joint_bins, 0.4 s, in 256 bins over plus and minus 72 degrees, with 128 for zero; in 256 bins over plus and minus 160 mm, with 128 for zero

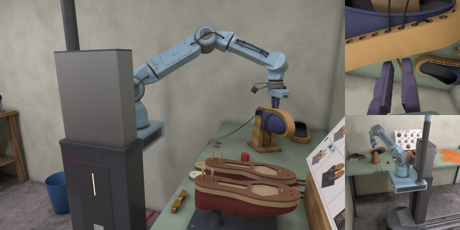R joints 52 56 -35 69 13 74 -50, 292 -604 996, 2 -3 -100, 87 49 0, 12. Torso joints 582. Base. Camera -826 -557 1222, 90 36 -24, 37 -93 -2

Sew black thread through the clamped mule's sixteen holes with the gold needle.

128 126 128 131 128 127 127 43 128 128 128 128
